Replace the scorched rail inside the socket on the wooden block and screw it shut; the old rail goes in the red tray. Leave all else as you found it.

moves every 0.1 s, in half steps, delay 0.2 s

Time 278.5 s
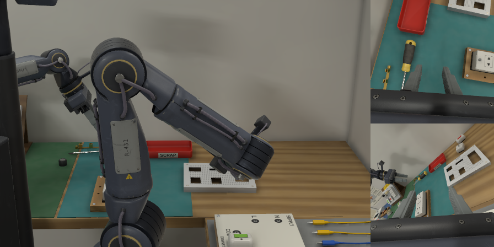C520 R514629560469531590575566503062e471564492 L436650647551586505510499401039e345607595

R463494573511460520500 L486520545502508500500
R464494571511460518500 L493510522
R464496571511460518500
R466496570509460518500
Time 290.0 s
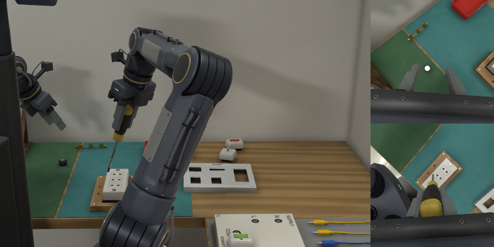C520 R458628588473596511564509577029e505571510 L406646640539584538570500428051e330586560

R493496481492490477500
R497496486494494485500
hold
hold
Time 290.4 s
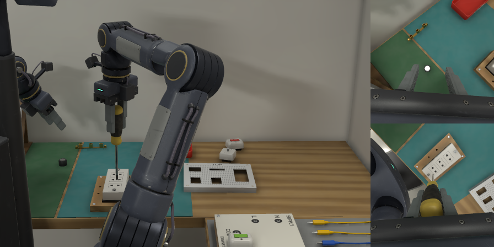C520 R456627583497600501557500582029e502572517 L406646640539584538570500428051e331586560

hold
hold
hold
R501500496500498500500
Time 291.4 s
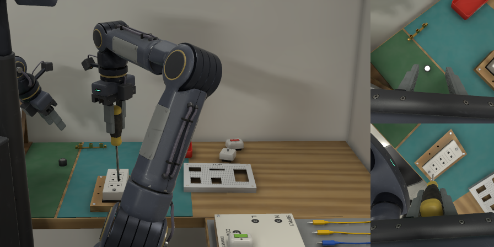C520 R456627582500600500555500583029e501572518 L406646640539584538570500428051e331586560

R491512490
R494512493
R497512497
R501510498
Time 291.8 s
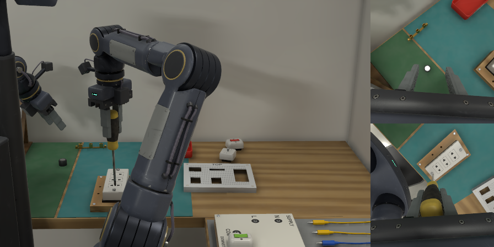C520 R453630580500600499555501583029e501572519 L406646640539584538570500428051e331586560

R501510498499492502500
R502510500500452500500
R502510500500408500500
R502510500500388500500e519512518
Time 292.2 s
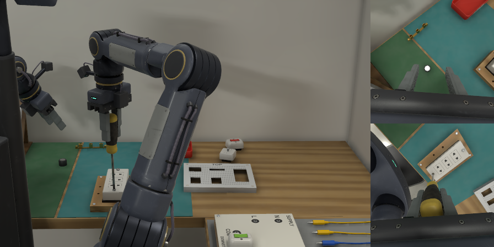C520 R453632580499600498553502585029e501572519 L406646640539584538570500428051e331586560

R501508498500384500500e521514519
R501506498500380500500e519516518
R502506500500384500500
R502506500500380500500e521516519
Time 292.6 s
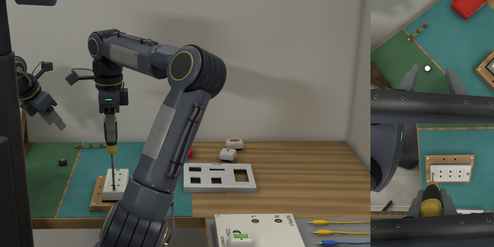C520 R453632580501600498479502598029e504574522 L406646640539584538570500428051e330586561

R502506500502380500500 L500498498
R502506500502384500500e524520521
R502506500502382500500
R502506500502380500500
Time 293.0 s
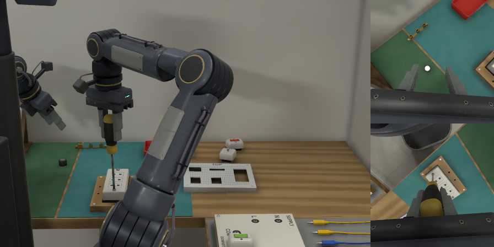C520 R453632580502600500411502546029e508577526 L406646640539584538570500428051e330586560

R500506500502384500500e524530529
R500506500502380500500
R500506502500382500500e525536535
R500506500502380500500
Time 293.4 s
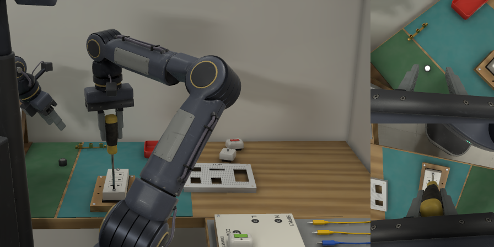C520 R453632580502600501408502460029e513582531 L406646640539584538570500428051e330586560

R500506500502384500500
R500506500502382500500e514520513
R500506500502382501500e510512506
R500506500502380501500e509510504
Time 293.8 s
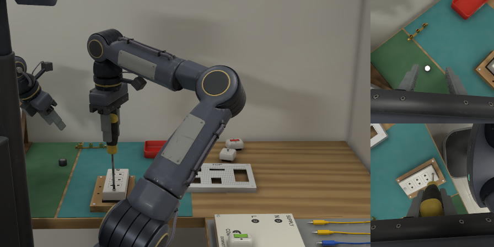C520 R453632580501600502473502404029e517589538 L406646640539584538570500428051e330586560

R500506500502384501500e507506502
R500506500502382500500e503498495
R500506500502382500500e500496494
R500506500500382500500e501498496
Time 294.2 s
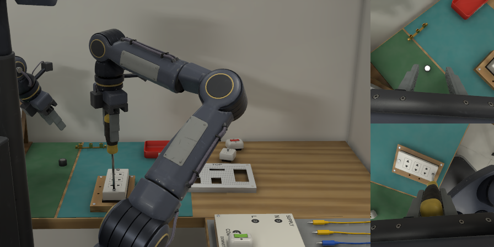C520 R453632580499600501557502418029e518591539 L406646640539584538570500428051e330586560

R500506500500390502500e503504503
R500506498502430501500
hold
hold
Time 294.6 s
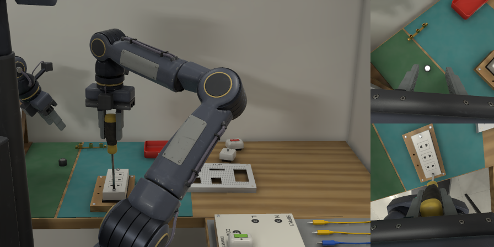C520 R453632580498600499599501489029e518590539 L406646640539584538570500428051e330586560

hold
R500496500e499496494
R500486500500506502500e491482482
R500486498502548501500e484464463
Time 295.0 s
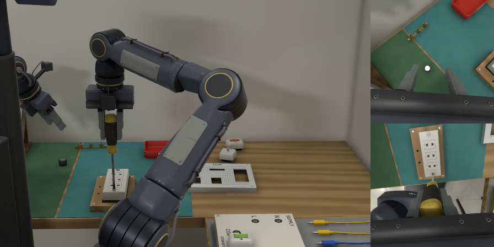C520 R453632580498600500600502500029e518591539 L406646640539584538570500428051e330586560

R499494496502594500500e481458455
R501498498500612500500
R502498500500618502500
R501498498500616502500
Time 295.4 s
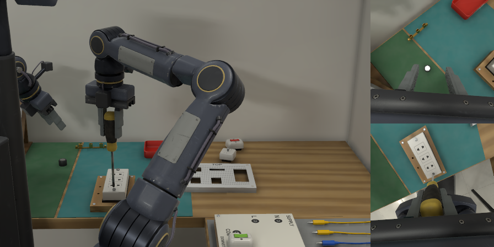C520 R453630580498600501589502455029e515584533 L406646640539584538570500428051e330586560

R501498498500616500500
R500498498500616500500
R500498498500618502500e481484482
R501498498500618502500
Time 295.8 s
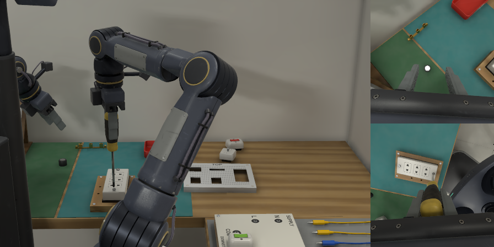C520 R453630580499600502522502402029e510578525 L406646640539584538570500428051e330586560

R503500497500618500500
R501498498500616500500
R501498498500616500500
R500498498500616502500
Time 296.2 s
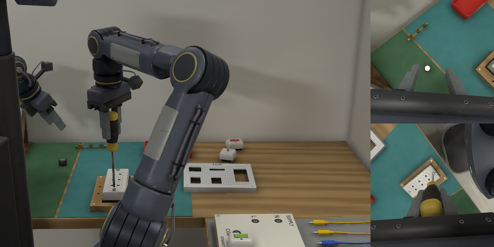C520 R453630580501600502437502422029e505574521 L406646640539584538570500428051e330586560

R501500498502616501500
R501498498500616502500e489494497
R501498496500616500500
R501500496500614500500
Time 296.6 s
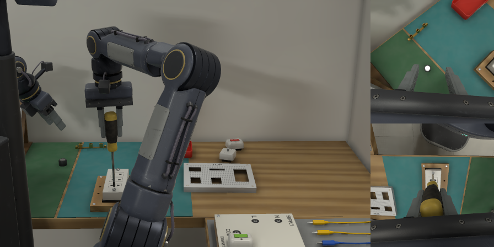C520 R453630580502600501400502500029e501571518 L406646640539584538570500428051e330586560

R499498496500616502500
R500498498500618502500
R501498498500618502500
R501498498500616500500
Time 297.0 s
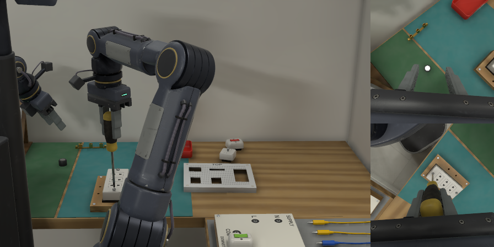C520 R453630580502600499437502577029e498570517 L406646640539584538570500428051e330586560

R500500498500610500500
R500508498502566500500
R501514498502514500500
R501510498500454500500
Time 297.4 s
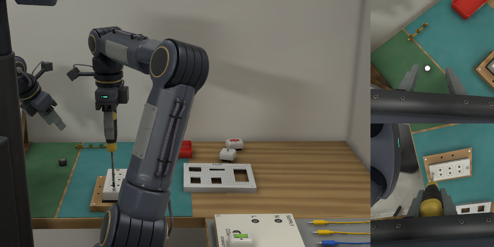C520 R453631580501600498512502599029e495569515 L406646640539584538570500428051e330586560

R501504498500406500500e515508511
R501504498500386500500
R502502500500382500500
R502502500500382500500
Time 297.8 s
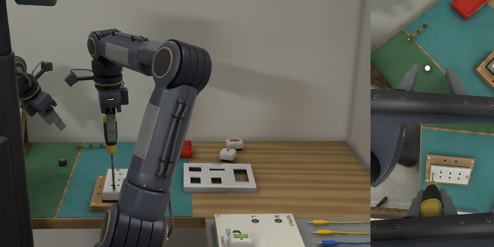C520 R453632580501600499470501595029e496569516 L406646640539584538570500428051e330586560

R502502500500380498500
R501502498501380498500
R502502500502382500500
R502502500502380500500e519510512
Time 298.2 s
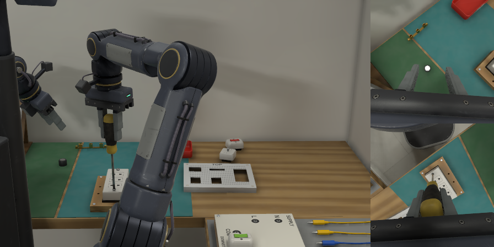C520 R453632580502600500407502538029e499571518 L406646640539584538570500428051e330586560

R502502500501380498500
R502502500502382500500
R502502500502382500500
R500502500502382500500
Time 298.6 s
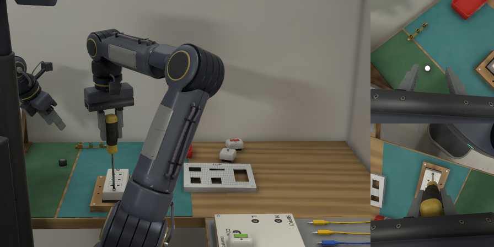C520 R453632580501600501413502451029e503573520 L406646640539584538570500428051e330586560

R500502500502382500500e521516519
R500502500502380500500
R500502500502380500500
R500502500502382500500
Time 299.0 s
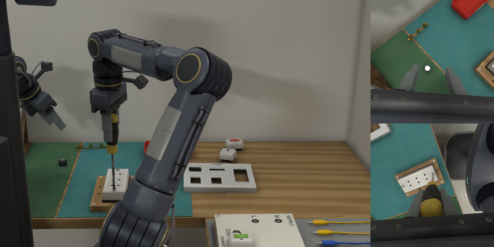C520 R453632580500600502482502402029e507575522 L406646640539584538570500428051e330586560

R500502500502382501500e526526529
R500502500502380501500
R500502500500380502500
R500502500500380502500
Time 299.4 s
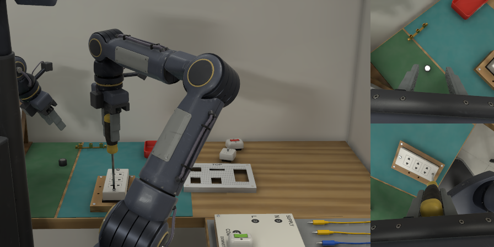C520 R453632580499600501565501424029e511579527 L406646640539584538570500428051e330586560

R500502498502388501500e522538538
R500502498502432501500
hold
hold
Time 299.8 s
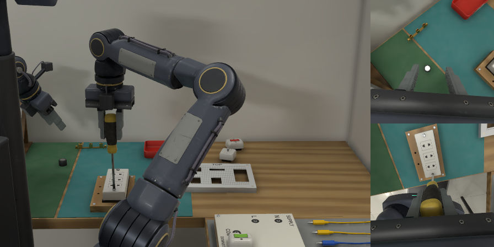C520 R453632580499600500600501496029e516586535 L406646640539584538570500428051e330586560

R500502500500498502500
hold
hold
R500494498
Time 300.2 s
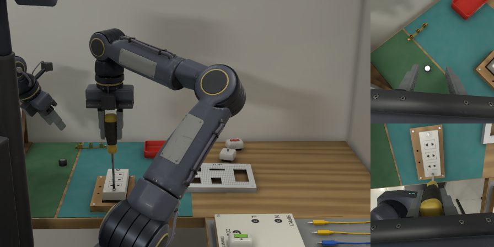C520 R453632580499600499600501501029e516588536 L406646640539584538570500428051e330586560

R500486498502508501500
R500488498502548501500
R501496498500592502500
R501498498500614502500
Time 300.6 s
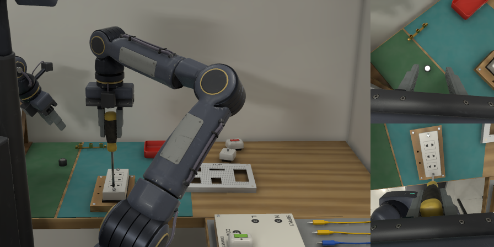C520 R453630580498600500600502494029e516587536 L406646640539584538570500428051e330586560

R501498498500620500500
R500498498500616500500e479474474
R500498498500616500500
R501498498500616502500
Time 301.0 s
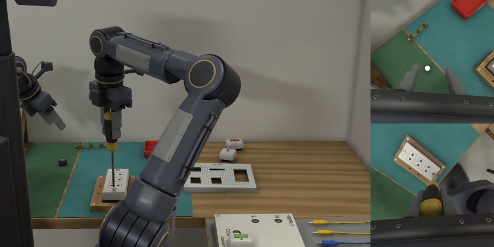C520 R453630580499600502561502421029e512580527 L406646640539584538570500428051e330586560

R501498498500618502500
R501498498500618502500
R501498498500618500500e483490488
R501498498500618500500
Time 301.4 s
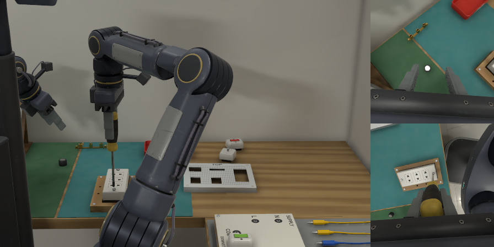C520 R453630581500600503478502402029e507575522 L406646640539584538570500428051e330586560

R501498498500620500500
R501498498500620502500
R501500498500618502500
R501498496500616502500
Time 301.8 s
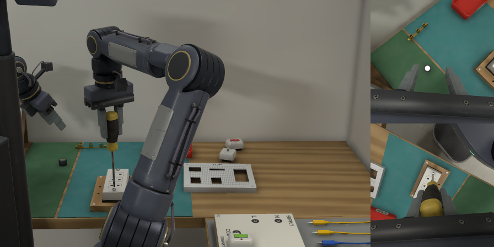C520 R453630580502600502410502456029e503573519 L406646640539584538570500428051e330586560

R501498498500618500500
R500498498500616500500
R500498498500616500500e491496498
R501498496502616501500
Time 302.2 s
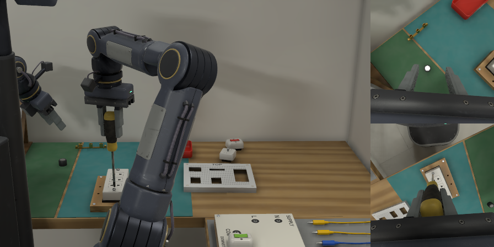C520 R453630580502600500409502542029e499571517 L406646640539584538570500428051e330586560

R501500496500618502500
R500498498500620502500
R500500498500608500500
R501506498500568500500
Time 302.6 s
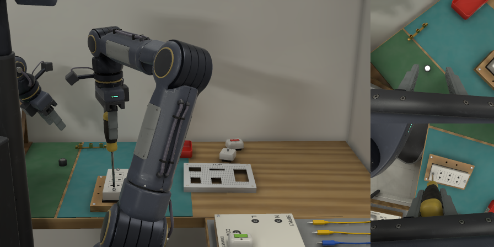C520 R453630580501600499475502597029e497570516 L406646640539584538570500428051e330586560

R501512498500518500500
R501508498502454500500
R501502498500406500500
R501502498500386500500
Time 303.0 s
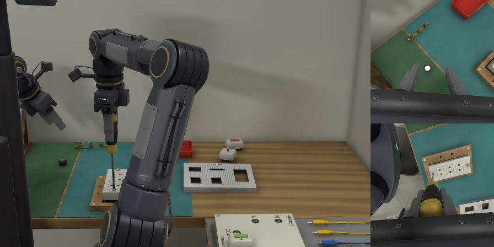C520 R453632580500600498510502600029e495569515 L406646640539584538570500428051e330586560

R501502498500382498500e516508513
R501502498500382498500
R502502500500382500500
R502502500500380500500
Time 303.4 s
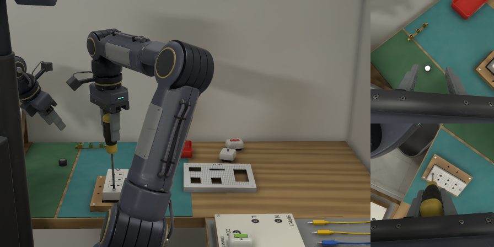C520 R453632580502600499432502574029e498570517 L406646640539584538570500428051e330586560

R502502500501382498500
R502502500501382498500
R502502500502382500500e521510511
R502502500502382500500
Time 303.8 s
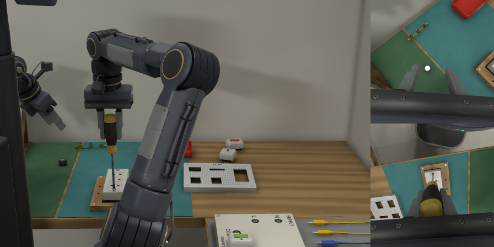C520 R453632580502600501400502494029e500571518 L406646640539584538570500428051e330586560

R502502500502382500500
R500502500502380500500
R500502500502380500500
R500502500502382500500e523518517
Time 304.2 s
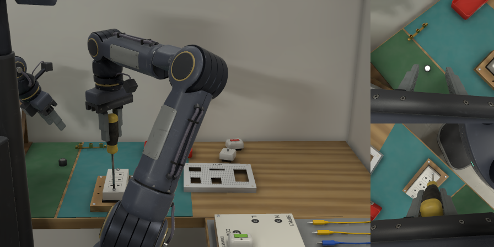C520 R453632580501600502442502419029e504573520 L406646640539584538570500428051e330586560

R500502500502382500500
R500502500502380501500
R500502500502380501500
R500502500502382501500e527530532
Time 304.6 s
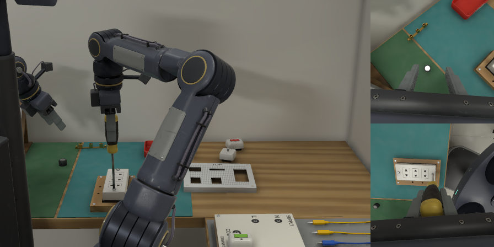C520 R453632580499600501526501404029e509577524 L406646640539584538570500428051e330586560

R500502498502380500500
R500502500500380502500
R500502500500390502500
R500502498500430502500
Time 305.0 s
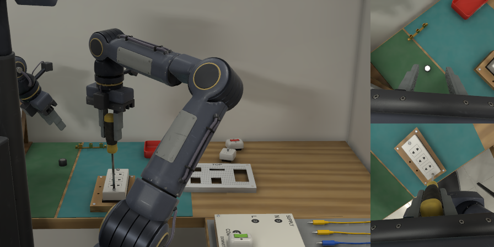C520 R453632580499600500591501460029e514582531 L406646640539584538570500428051e330586560

R500502498
hold
hold
R500494498
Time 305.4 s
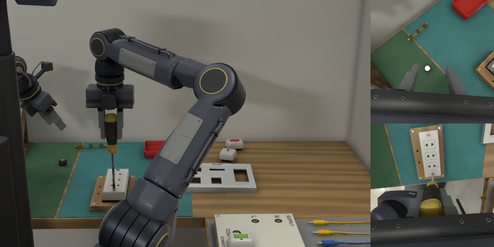C520 R453632580499600499600501500029e516587535 L406646640539584538570500428051e330586560

R500486498502506501500
R500488498502548501500e494486485
R500494498500594500500e487476474
R500498498500614500500
R501498498500616502500
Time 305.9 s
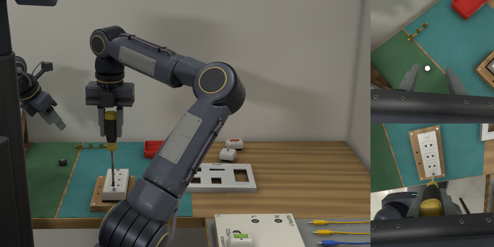C520 R453630580498600500599502485029e515585534 L406646640539584538570500428051e330586560

R501498498500618502500
R501498498500618500500
R501498498500616500500
R501498498500616502500e483486482
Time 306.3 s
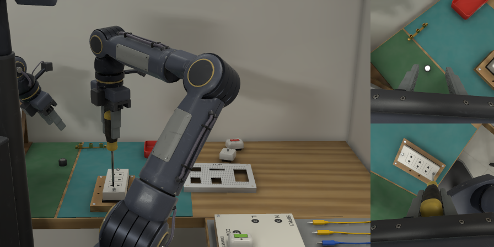C520 R453630580498600502552502415029e511578526 L406646640539584538570500428051e330586560

R501500498500618502500
R501500498500616500500
R501498498500618500500
R501496498500616500500
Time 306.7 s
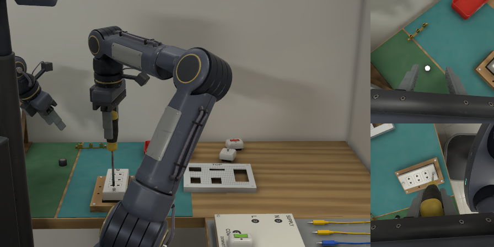C520 R453630580500600502467502406029e506575521 L406646640539584538570500428051e330586560

R501498498500618502500
R501500498500616502500
R501498498500616500500
R500498498500618500500e489496499
